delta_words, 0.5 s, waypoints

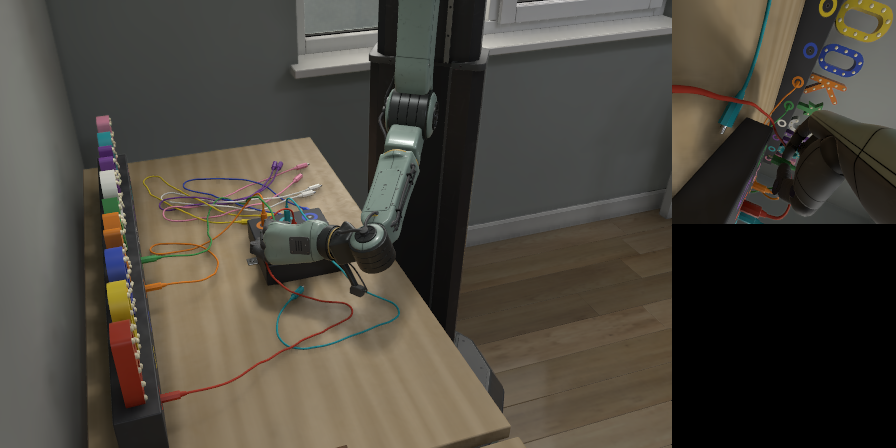R -128 751 1141, -31 29 90, -95 -5 -31, 0, tips 23 45 128, 25 71 130, 8 54 75, -14 52 66. Base. Camera 840, 0 53 85, 100 1 0

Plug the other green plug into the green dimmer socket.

R right 1 down 8 tipaway 1t502508496i501492496m500500500r500500500 B500500500
